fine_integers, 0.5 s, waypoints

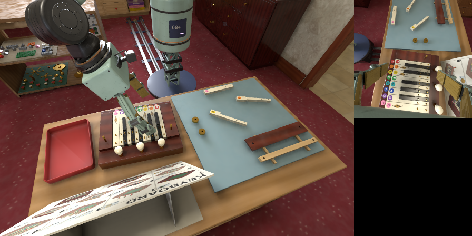R 853 -372 881, 5 42 -91, 99 -11 1, 165. Camera 1247 -414 1332, -58 23 -78, 33 94 2
85322,-37225,88149,-20957,-18820,-4714,16528

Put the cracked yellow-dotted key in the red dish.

85196,-37361,83539,-20922,-18803,-4658,16528
